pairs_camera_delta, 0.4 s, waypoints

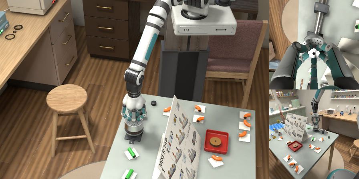R -2 134 1849, 0 76 65, 56 54 -63, 30, tips 0 -24 146, 21 -7 146, 13 18 146, -13 18 146, -21 -8 146. Base. Camera 1419, 0 -76 -65

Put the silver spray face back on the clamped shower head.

position x=+0 y=+13 z=+10 grip=-15 thumb thumb_x=+0 thumb_y=+5 thumb_z=-2 index index_x=-4 index_y=+2 index_z=-2 middle middle_x=-3 middle_y=-6 middle_z=-3 ring ring_x=+3 ring_y=-6 ring_z=-2 little little_x=+6 little_y=+2 little_z=-2 | base forward=+0 left=+0 turn_left=+0.0
